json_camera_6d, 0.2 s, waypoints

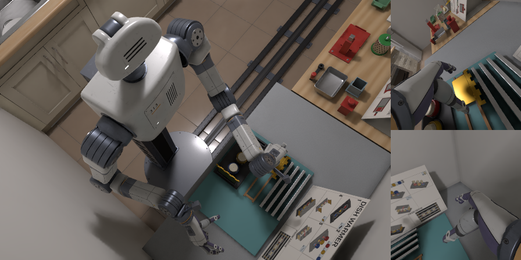R 83 375 1153, 77 17 62, 5 95 -32, 96, tips 15 -11 123, 23 104 125, 7 105 125, -10 40 66, -22 39 60. L 349 130 1367, 15 36 92, -63 76 -19, 96, tips 15 12 123, 23 -106 124, 6 -106 125, -10 -40 67, -21 -39 60. Base. Camera 1421, -9 -34 -94
{"right": {"position": [0.083, 0.375, 1.153], "rotation": [0.637, -0.276, -0.720, 0.047, 0.946, -0.321], "gripper": 0.096, "thumb": [0.015, -0.011, 0.123], "index": [0.023, 0.104, 0.125], "middle": [0.007, 0.105, 0.125], "ring": [-0.010, 0.040, 0.066], "little": [-0.022, 0.039, 0.060]}, "left": {"position": [0.349, 0.130, 1.367], "rotation": [0.766, 0.549, -0.334, -0.626, 0.755, -0.195], "gripper": 0.096, "thumb": [0.015, 0.012, 0.123], "index": [0.023, -0.106, 0.124], "middle": [0.006, -0.106, 0.125], "ring": [-0.010, -0.040, 0.067], "little": [-0.021, -0.039, 0.060]}, "base": [0.000, 0.000, 0.000]}

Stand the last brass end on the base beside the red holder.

{"right": {"position": [0.083, 0.375, 1.153], "rotation": [0.637, -0.276, -0.720, 0.047, 0.946, -0.321], "gripper": 0.096, "thumb": [0.015, -0.011, 0.124], "index": [0.023, 0.104, 0.125], "middle": [0.007, 0.105, 0.125], "ring": [-0.010, 0.041, 0.066], "little": [-0.021, 0.039, 0.060]}, "left": {"position": [0.350, 0.138, 1.383], "rotation": [0.769, 0.583, -0.263, -0.633, 0.750, -0.192], "gripper": 0.096, "thumb": [0.015, 0.012, 0.123], "index": [0.023, -0.106, 0.124], "middle": [0.005, -0.106, 0.125], "ring": [-0.010, -0.040, 0.067], "little": [-0.021, -0.039, 0.060]}, "base": [0.000, 0.000, 0.000]}
